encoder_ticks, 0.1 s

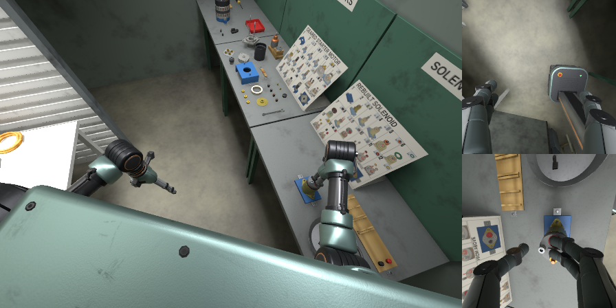R joints 11 -2 88 -16 -93 -123, 499 -280 946, 9 -24 -97, -52 82 -25, 32, tips 0 -25 146, 12 24 146, -12 23 146. L joints -27 44 123 38 -88 113, 294 359 979, 0 0 -100, 0 -100 0, 126, tips 0 75 145, 12 -74 147, -12 -74 147. Torso joints 915. Base. Camera 119 18 1660, 49 12 -86, 25 -97 0
2170,2025,3049,1869,988,646,32,0,-25,146,12,24,146,-12,23,146,1742,2553,3451,2486,1043,3330,126,0,75,145,12,-74,147,-12,-74,147,915,0,0,2048

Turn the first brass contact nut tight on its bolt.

2172,2027,3033,1871,1003,649,31,0,-25,146,12,24,146,-12,23,146,1743,2552,3450,2485,1043,3330,126,0,75,145,12,-74,147,-12,-74,147,915,0,0,2048
